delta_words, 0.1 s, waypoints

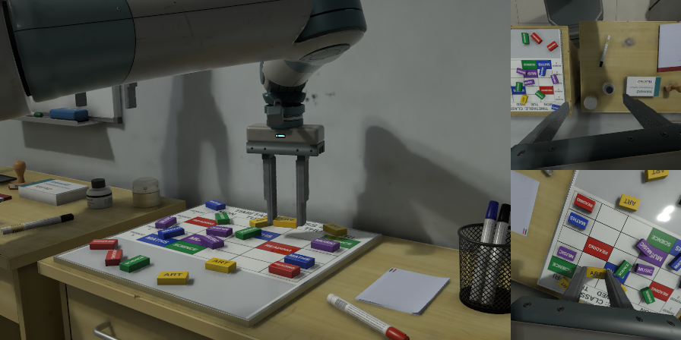R 48 307 989, 0 100 0, -93 0 37, 44. L -323 114 1227, 0 100 0, -88 0 48, 128. Base. Camera 1107, -1 22 98, 100 3 0

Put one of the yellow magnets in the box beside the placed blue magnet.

R left 9 up 5 near 19 ccw 37 close 3 L down 1 away 1 tipaway 0 B500500500
